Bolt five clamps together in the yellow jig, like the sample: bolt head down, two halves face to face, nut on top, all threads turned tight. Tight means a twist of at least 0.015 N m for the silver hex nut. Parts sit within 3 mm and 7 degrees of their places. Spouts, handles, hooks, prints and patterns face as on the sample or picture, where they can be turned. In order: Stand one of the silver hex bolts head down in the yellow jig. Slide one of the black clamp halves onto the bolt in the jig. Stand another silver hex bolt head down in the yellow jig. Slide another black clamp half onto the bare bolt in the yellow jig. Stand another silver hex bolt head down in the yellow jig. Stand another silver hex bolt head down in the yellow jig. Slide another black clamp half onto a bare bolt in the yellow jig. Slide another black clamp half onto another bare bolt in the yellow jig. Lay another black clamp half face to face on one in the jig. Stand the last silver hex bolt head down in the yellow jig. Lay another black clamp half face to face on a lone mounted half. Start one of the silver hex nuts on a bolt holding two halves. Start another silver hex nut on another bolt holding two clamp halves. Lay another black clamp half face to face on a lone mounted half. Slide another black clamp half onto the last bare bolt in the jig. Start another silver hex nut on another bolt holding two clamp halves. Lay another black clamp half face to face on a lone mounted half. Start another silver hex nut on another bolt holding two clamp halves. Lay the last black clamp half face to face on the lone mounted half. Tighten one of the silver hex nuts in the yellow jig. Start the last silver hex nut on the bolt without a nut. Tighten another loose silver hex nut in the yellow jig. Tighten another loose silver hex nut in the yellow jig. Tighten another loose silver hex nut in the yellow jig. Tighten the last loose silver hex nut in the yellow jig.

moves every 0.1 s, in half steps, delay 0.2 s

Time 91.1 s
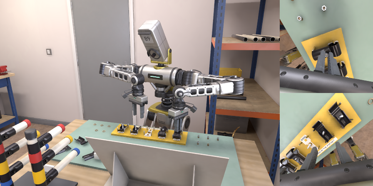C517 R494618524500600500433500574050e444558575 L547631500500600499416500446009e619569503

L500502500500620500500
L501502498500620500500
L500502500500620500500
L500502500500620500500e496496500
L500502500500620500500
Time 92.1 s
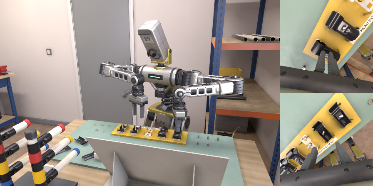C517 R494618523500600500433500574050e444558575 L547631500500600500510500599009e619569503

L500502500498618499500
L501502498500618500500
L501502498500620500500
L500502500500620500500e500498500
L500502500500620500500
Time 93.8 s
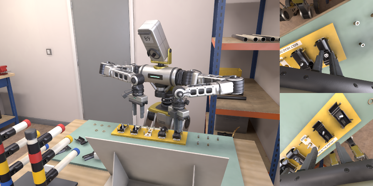C517 R494618523500600500433500574050e444558575 L547631500500600500556500417017e618569503

L449462468500500500533
L428474456
L418488451e417474464
L414498449e412478468
L412500448e410486474
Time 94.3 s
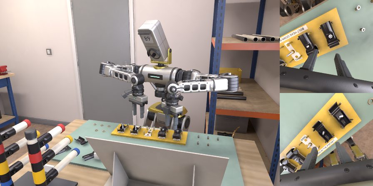C517 R494618523500600500433500574050e444558575 L535622493500600500556500417050e609565498

L412502448e413492480
L413500446e412496486
L417500448499498502500e412500491
L423500453e418502496
L442502464
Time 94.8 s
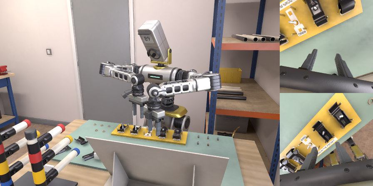C517 R494618523500600500433500574050e444558575 L511622478501600500556500417050e584561491

L463502475
L483500489
hold
hold
L501500498
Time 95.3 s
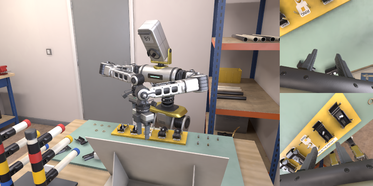C517 R494618523500600500433500574050e444558575 L500622472500600500557500418050e569562491

hold
B500500496
B500500489
B500500480
B500500472
R499500502 L497500501 B500500464
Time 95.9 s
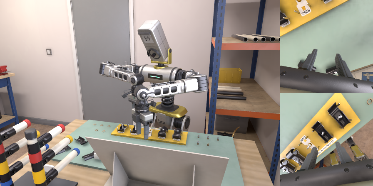C517 R493618524500600500434500575050e444558577 L498622472500600500556500417050e567562490

B500500457
B500500450
L499500502 B500500444
B500500438
L499500502500502500500 B500500433
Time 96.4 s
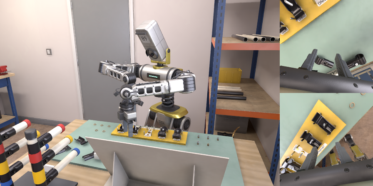C517 R481618532500600500446500584050e440558591 L478622480500600500543500410050e550562488

R499500502 B500500428
B500500424
B500500422
B500500420
R500500500 B500500418
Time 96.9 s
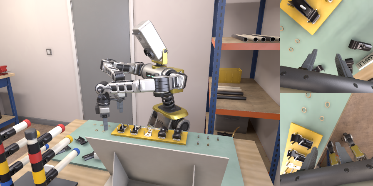C517 R463618550500600500469500595050e439558618 L447622500500600500518500402050e518562489

B500500417
B500500418
L500500500 B500500420
B500500422
B500500424
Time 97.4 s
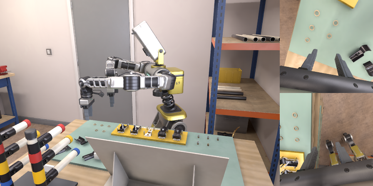C517 R449618577500600500500500600050e447558649 L418622534500600500486500401050e483562502

B500500427
B500500432
B500500437
B500500443
B500500449
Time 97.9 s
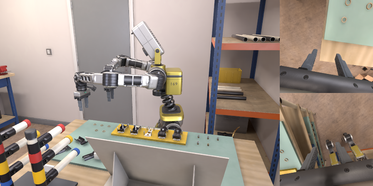C517 R444618603500600500528500596050e462558673 L402622571500600500459500409050e455562522

L501500498 B500500456
B500500463
R499500497 L499500497 B500500471
B500500479
B500500487
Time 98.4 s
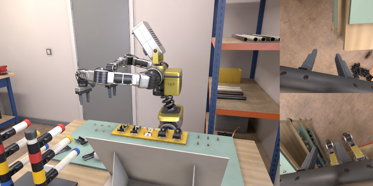C517 R445618621500600500545500589050e475558687 L398622597500600500443500418050e441562539

L499500497500498500500
hold
hold
hold
R500500500
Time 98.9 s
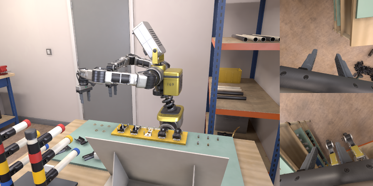C517 R445618625500600500549500587050e478558689 L398622603500600500440500420050e438562543

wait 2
B503500500
B513500502
B526500504
B539500505
B550500506
